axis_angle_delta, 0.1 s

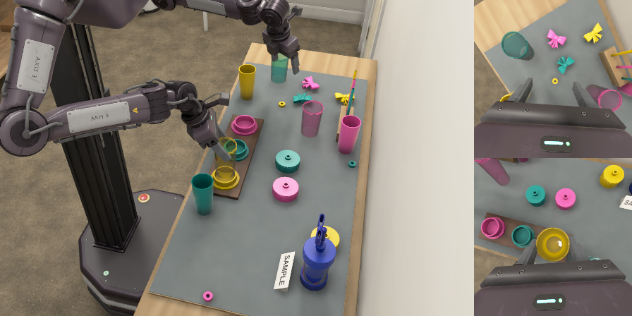R 367 -119 949, 47 17 -86, 34 -94 0, 61. L 457 279 966, 17 25 -95, 82 -57 0, 82. Base. Camera 614 -995 1823, -17 69 -71, 97 24 1

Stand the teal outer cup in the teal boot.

right position: -0.1 0.1 0.0; rotation: -0.38 0.87 -0.33 0.1; gripper: 5.1
left position: 0.1 5.3 0.3; rotation: 0.10 -0.03 0.99 8.1
base: 0.0 0.0 0.0
